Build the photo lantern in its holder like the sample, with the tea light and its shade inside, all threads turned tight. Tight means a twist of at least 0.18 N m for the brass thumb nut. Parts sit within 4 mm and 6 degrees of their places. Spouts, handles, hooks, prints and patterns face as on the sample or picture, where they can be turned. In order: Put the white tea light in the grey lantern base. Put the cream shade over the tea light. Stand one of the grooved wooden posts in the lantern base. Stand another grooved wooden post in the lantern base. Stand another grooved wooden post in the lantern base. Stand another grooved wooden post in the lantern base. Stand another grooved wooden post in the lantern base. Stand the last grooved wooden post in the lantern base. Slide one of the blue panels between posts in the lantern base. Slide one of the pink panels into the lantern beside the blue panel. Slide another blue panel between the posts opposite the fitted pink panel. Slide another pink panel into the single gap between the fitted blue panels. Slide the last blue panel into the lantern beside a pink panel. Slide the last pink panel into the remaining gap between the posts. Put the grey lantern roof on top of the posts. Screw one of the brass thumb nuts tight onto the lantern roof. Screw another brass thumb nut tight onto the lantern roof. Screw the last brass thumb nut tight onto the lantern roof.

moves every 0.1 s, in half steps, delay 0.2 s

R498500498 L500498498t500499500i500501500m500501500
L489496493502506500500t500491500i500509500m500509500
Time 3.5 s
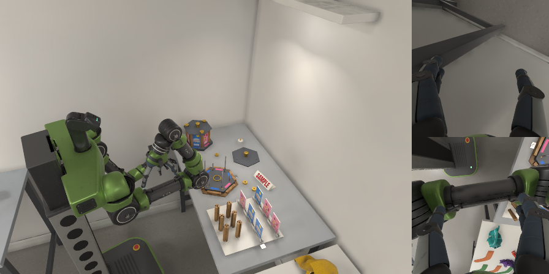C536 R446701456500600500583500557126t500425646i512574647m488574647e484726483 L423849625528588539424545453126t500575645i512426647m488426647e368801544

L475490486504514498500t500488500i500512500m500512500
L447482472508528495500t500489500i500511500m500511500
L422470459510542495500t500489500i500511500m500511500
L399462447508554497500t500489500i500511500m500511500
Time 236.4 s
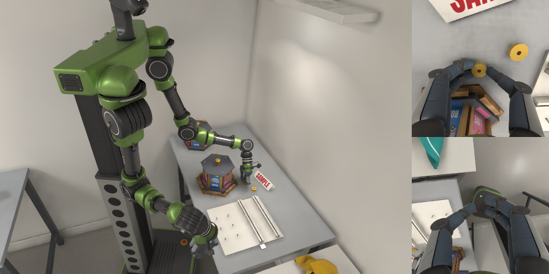C536 R494736392489599497406489467016t500483645i512516646m488516647e422702444 L556783528500600500516500401018t500518644i512483645m488482646e471699545

hold
hold
L498488500
L496474500
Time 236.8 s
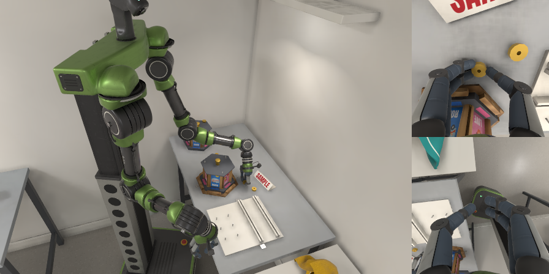C536 R494736392489599497406489467016t500483645i512516646m488516647e422702444 L556783528500600500516500401019t500518644i512483646m488482646e471699545

L492446499
L486420497
L475392492
L467374489t500491497
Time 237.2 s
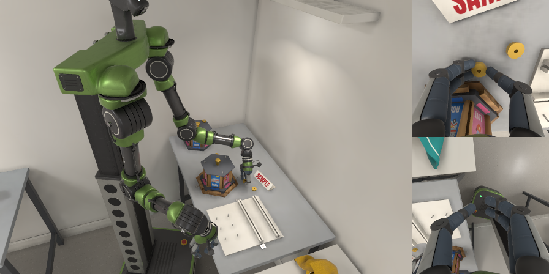C536 R494736392489599497406489467016t500483645i512516646m488516647e422702444 L556777528500600500516500401019t500518644i512483646m488482646e468700545

L457366486t500489497i500509497m500511497
L448368482t500487495i500511496m500512496
L434384478m500513496
L415402469t500486495i500511496
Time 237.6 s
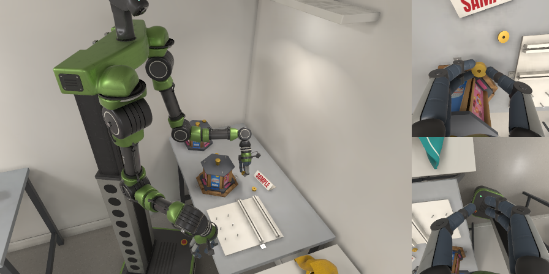C536 R494736392489599497406489467016t500483645i512516646m488516647e422702444 L550756526501600500516500401019t500518644i512483646m488482646e459701544

L394428461
L380452456
L380476458
L390494463
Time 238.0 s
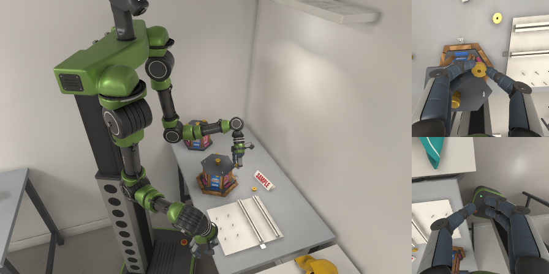C536 R494736392489599497406489467016t500483645i512516646m488516647e422702444 L536741521501600500516500401018t500518644i512483646m488482646e446703544

L419510473
L450520482
L477520492
L490514497
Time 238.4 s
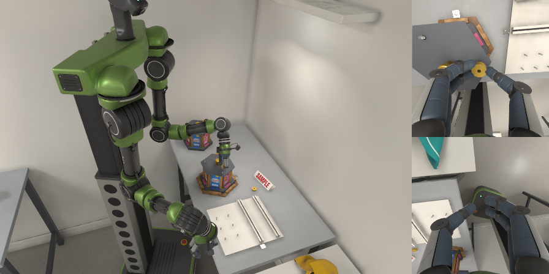C536 R494736392489599497406489467016t500483645i512516646m488516647e422702444 L518740515501600500516500401018t500518644i512483646m488482646e432702547

Lt500489496i500510497m500512496
L498502500t500492498i500508498m500510497
hold
Lt500491497
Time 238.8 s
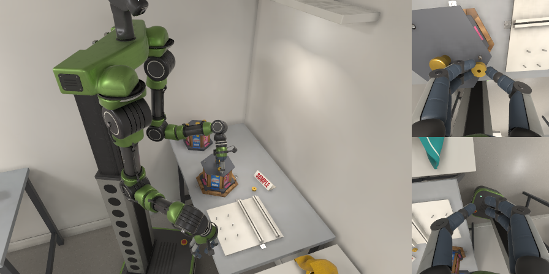C536 R494736392489599497406489467016t500483645i512516646m488516647e422702444 L517742514500600500516500401018t500518644i512483646m488482646e430702547

Li500507497m500509497
hold
hold
hold
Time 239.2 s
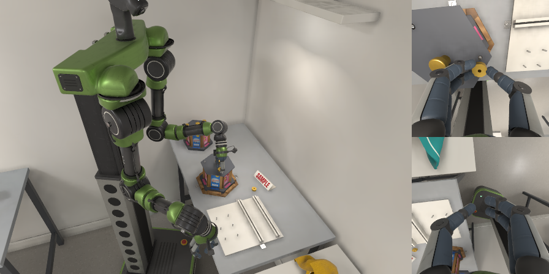C536 R494736392489599497406489467016t500483645i512516646m488516647e422702444 L517742514500600500516500401019t500519645i512484646m488482646e430702547

hold
hold
L502498502
L506500503
L510500503
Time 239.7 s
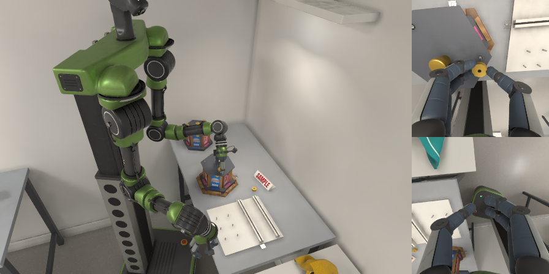C536 R494736392489599497406489467016t500483645i512516646m488516647e422702444 L517742514500600500516500401019t500519645i512484646m488482646e431702547

L510500503
L510500503
L508502503
L504506502
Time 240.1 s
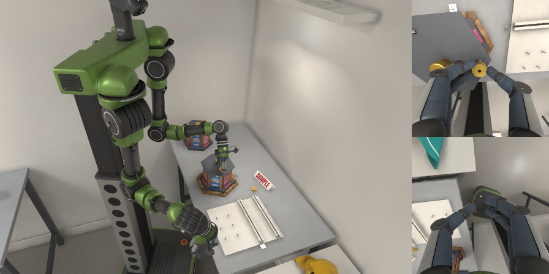C536 R494736392489599497406489467016t500483645i512516646m488516647e422702444 L519742514500600500516500401019t500519645i512484646m488482646e432702546

L502508502
L500510502
L498512502
L498512500
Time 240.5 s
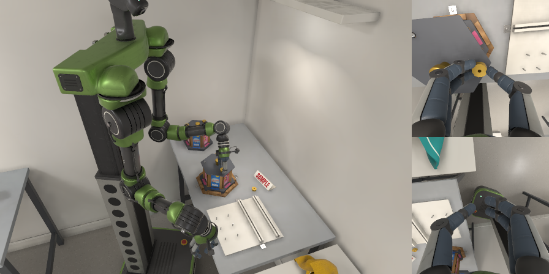C536 R494736392489599497406489467016t500483645i512516646m488516647e422702444 L520744514500600500516500401019t500519645i512484646m488482646e433702546

L498512500
L498510500
hold
L498504500
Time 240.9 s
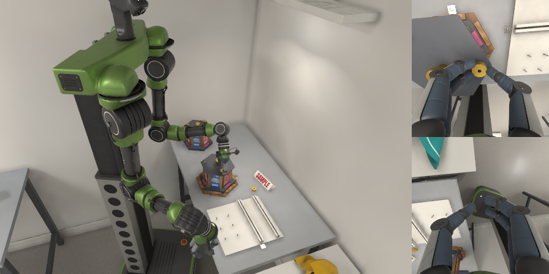C536 R494736392489599497406489467016t500483645i512516646m488516647e422702444 L520746514500600500516500401019t500519645i512484646m488482646e433702546

Li500507498
hold
L498498500t500488495i500509497m500511496
hold
Lt500488496
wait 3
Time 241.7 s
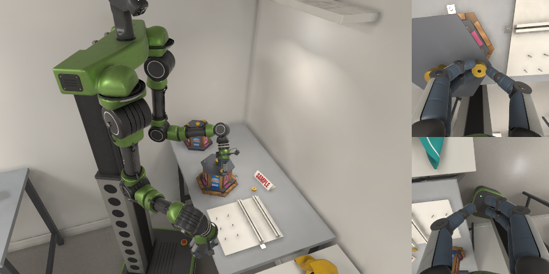C536 R494736392489599497406489467016t500483645i512516646m488516647e422702444 L520746514500600500516500401018t500518645i512484646m488482646e433702546

L498500502500498500500t500493498i500505498m500507498
L498498502500496500500t500499500i500501500m500501500
L496498502500494500500t500501500i500499500m500499500
L496498498t500502500i500497500m500497500
L493500489500500500500
L492500483500506500500m500499500
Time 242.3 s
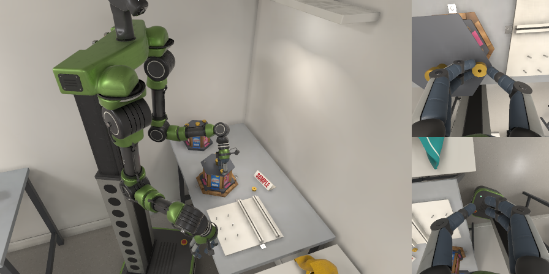C536 R494736392489599497406489467016t500483645i512516646m488516647e422702444 L520746514500600500519500402022t500521645i512482646m488481646e432702546

L515500489
L540500503
L540498521i500505499m500503499
L519498534m500506498
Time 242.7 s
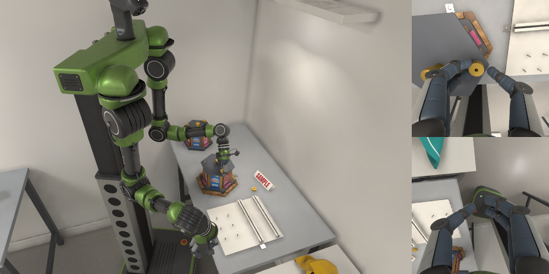C536 R494736392489599497406489467016t500483645i512516646m488516647e422702444 L522746513500600500516500401027t500521645i512478646m488475647e435703546

L477498530i500501500m500507498
L441500515i500499501m500502500
L429498490t500501500i500498500m500499500
L435500474m500498501
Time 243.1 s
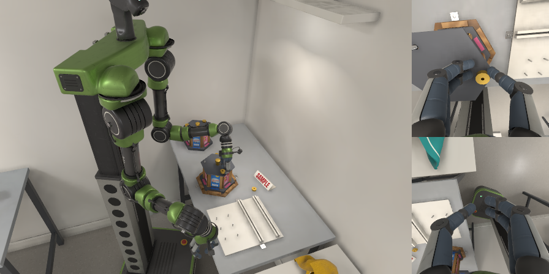C536 R494736391489599497406489467016t500483645i512516646m488516647e422702444 L522746517500600500516500401026t500524646i512481646m488481646e434702546

L475500466i500499500
L519500468
L559500487i500499501m500499500
L575500508498500500500
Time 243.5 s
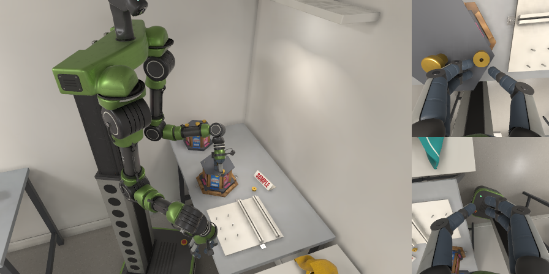C536 R493736392490599497406489467016t500483645i512516646m488516647e422702444 L515746513500600500516500401028t500522645i512476647m488479647e429702547

L557500527i500507499
L525498538i500504499m500504499
L475498530i500501499m500506499
L437498516t500501501m500502500
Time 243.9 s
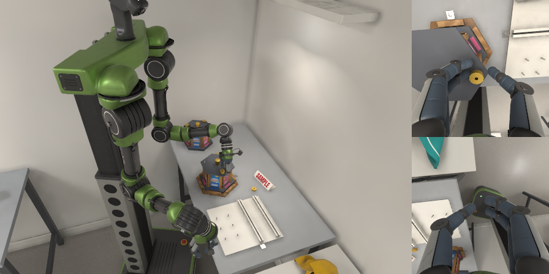C536 R494736392489599497406489467016t500483645i512516646m488516647e422702444 L525747516500600500516500401028t500522645i512479647m488476647e438703545

L427498492t500501500i500499500
L437500473
L479500466t500494499
L521500468
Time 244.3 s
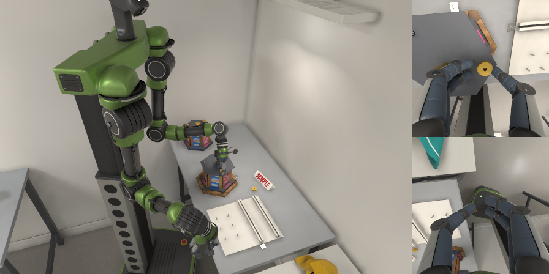C536 R494736391489599497406489467016t500483645i512516646m488516647e422702444 L516746515500600500516500401030t500525646i512478646m488478647e428702547

L559500487t500499500
L573500508
L555500527i500507499
L525498538
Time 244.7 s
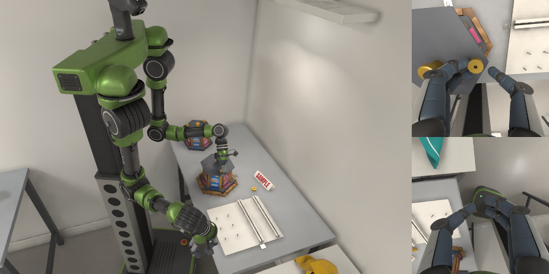C536 R494736392489599497406489466016t500483645i512516646m488516647e422702444 L521747513499600500516500401031t500523645i512475647m488474648e435703546

L475498530i500501500m500505499
L439498515
L427498492m500501500
L437500473m500499500
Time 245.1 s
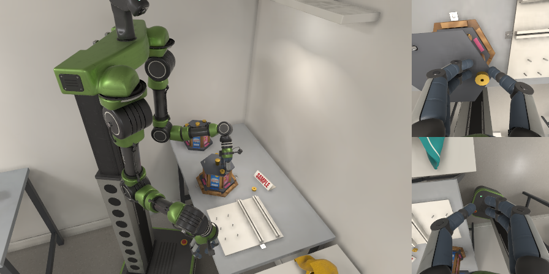C536 R494736392489599497406489467016t500483645i512516646m488516647e422702444 L522746517500600499516499401030t500525646i512479647m488478647e433702546

L477500466t500494499m500499500
L521500468
L559500487t500499500
L573500508
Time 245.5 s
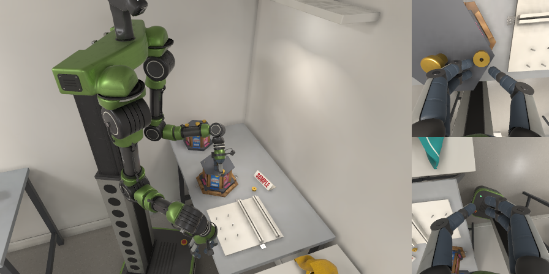C536 R493736392490599497406489467016t500483645i512516646m488516647e422702444 L515746513500600500516500401029t500523646i512475647m488478647e429702547

L557500527t500501500i500507499
L525498538i500504499m500505499
L475498532i500501500
L437498516
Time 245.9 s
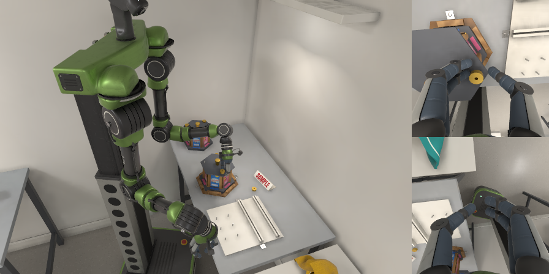C536 R494736392489599497406489467016t500483645i512516646m488516647e422702444 L525747516500600500516500401029t500523646i512478647m488476647e438703545

L427498492
L437500471
L479500466t500494499
L521500468
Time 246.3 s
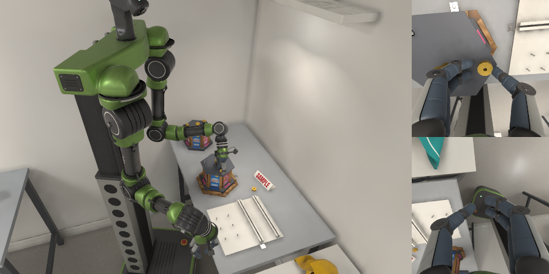C536 R494736391489599497406489467016t500483645i512516646m488516647e422702444 L516746515500600500516500401031t500526646i512478647m488478647e428702547

L559500487t500499500
L573500508i500503499
L557500527i500507498
L525498538
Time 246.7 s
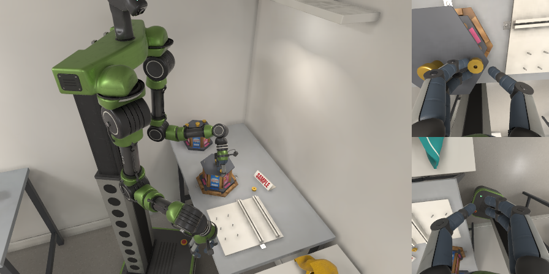C536 R494736392489599497406489466016t500483645i512516646m488516647e422702444 L521747513499600500516500401032t500523646i512475647m488474648e435703546

L475498532i500501500m500505499
L439498515
L427498492m500501500
L437500471m500499500
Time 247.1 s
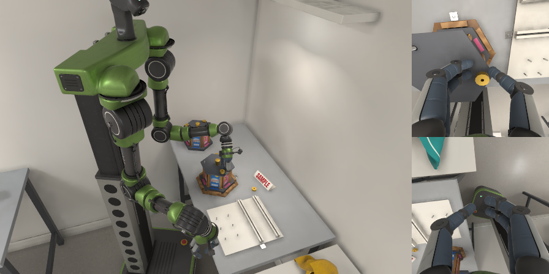C536 R494736392489599497406489467016t500483645i512516646m488516647e422702444 L522746517500600499516499401030t500525646i512478647m488478647e433702546

L477500466t500494499
L521500468t500497499
L559500487
L573500508
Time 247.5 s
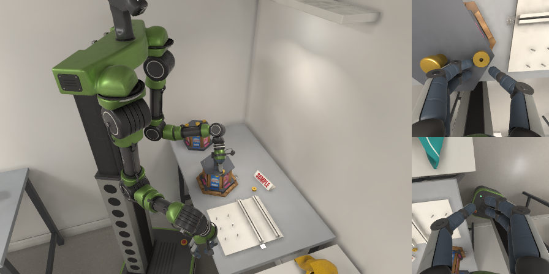C536 R493736392490599497406489467016t500483645i512516646m488516647e422702444 L516747513500600500516500401030t500523646i512475647m488478647e429702547

L555500527t500501500i500507498m500501500
L525498538i500504499
L475498532i500501500m500506499
L439498515m500502499
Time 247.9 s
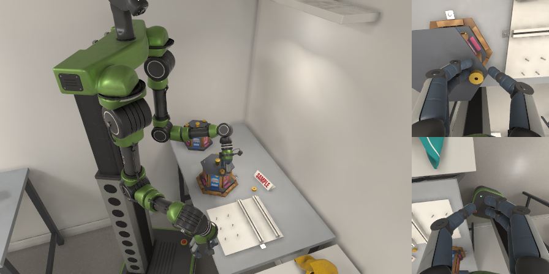C536 R494736392489599497406489467016t500483645i512516646m488516647e422702444 L525747515500600500516500401029t500523645i512478646m488477647e438703545

L427498492
L437500471
L477500466t500494499m500499500
L521500468
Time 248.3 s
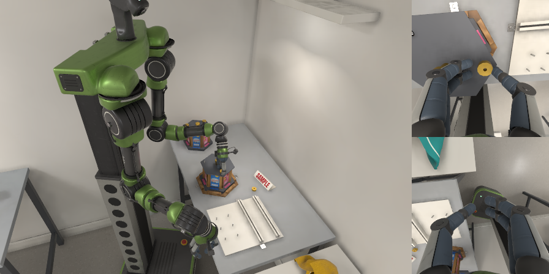C536 R494736391489599497406489467016t500483645i512516646m488516647e422702444 L516747515500600500516500401030t500526646i512478647m488479646e428702547

L559500487t500499500
L573500508i500503499
L557500527i500507498
L525498538
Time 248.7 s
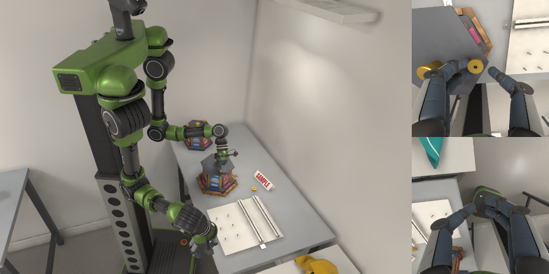C536 R494736392489599497406489466016t500483645i512516646m488516647e422702444 L521747513499600500516500401032t500523645i512475647m488474647e435703546

L477498532i500501500m500506499
L443498517m500502500
L453498494
L480500478
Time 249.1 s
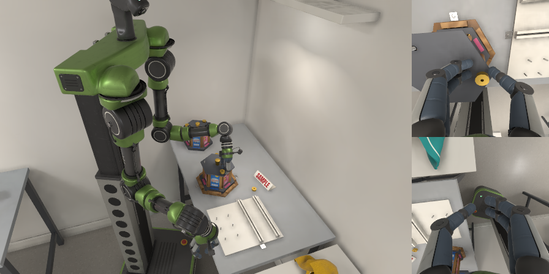C536 R494736392489599497406489467016t500483645i512516646m488516647e422702444 L522747517500600499516499401029t500525646i512478646m488478646e433702546

L500502480t500494499
hold
Lt500499500
hold
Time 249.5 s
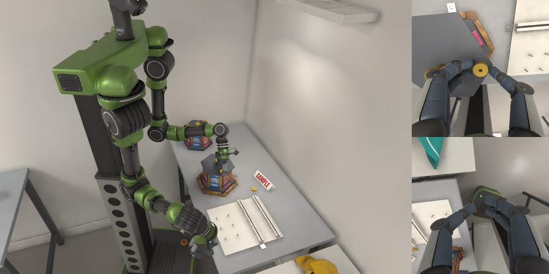C536 R494736392489599497406489467016t500483645i512516646m488516647e422702444 L520747514500600500516500401028t500523646i512478647m488478646e433702546

hold
hold
hold
L493496491
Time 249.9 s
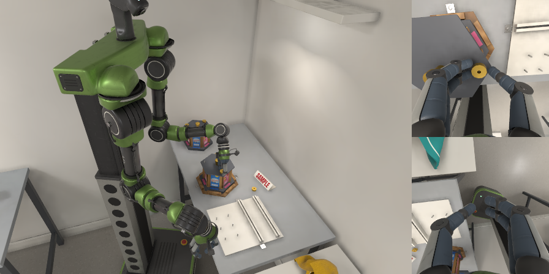C536 R494736392489599497406489467016t500483645i512516646m488516647e422702444 L520747514500600500516500401028t500523646i512478647m488478646e433702546

L494496482
L517496490
L543498504
L542498524
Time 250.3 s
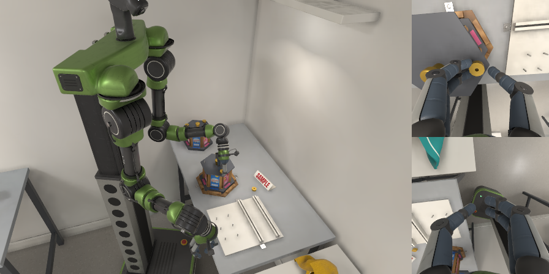C536 R494736392489599497406489467016t500483645i512516646m488516647e422702444 L520747513500600500516500401030t500523646i512476647m488476647e433702546

L521500534m500505499
L477500530m500506499
L441500515m500502500
L427498492
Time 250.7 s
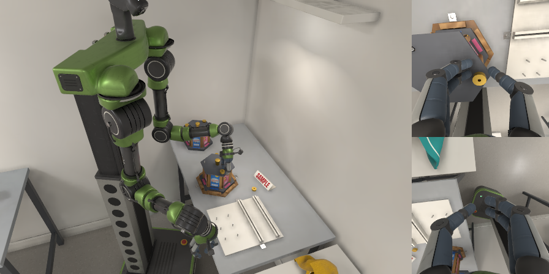C536 R494736392489599497406489467016t500483645i512516646m488516647e422702444 L524747517500600499516500401028t500523646i512478647m488478647e436703545

L435500472m500499500
L475500466
L521500468t500497499
L559500487
